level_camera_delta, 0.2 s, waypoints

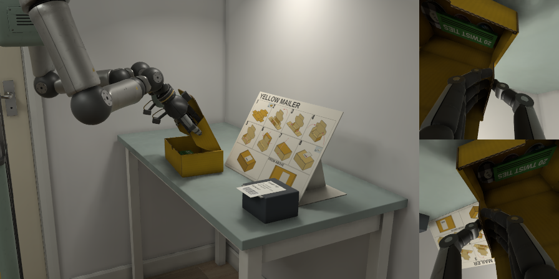R -44 365 1458, 60 76 23, -18 -15 97, 0, tips 0 -17 143, 23 -6 143, 0 -1 145, -23 3 147. L -112 369 1641, 58 78 23, -52 14 84, 0, tips 0 9 143, 23 -3 143, 0 -6 145, -23 -10 147. Base. Camera 526, 0 27 96, 100 0 0

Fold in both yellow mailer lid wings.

R489516494507501484500t500513494i500494496m500489494r500487493 L489514497507500483501t500488495i500504498m500513493r500514494
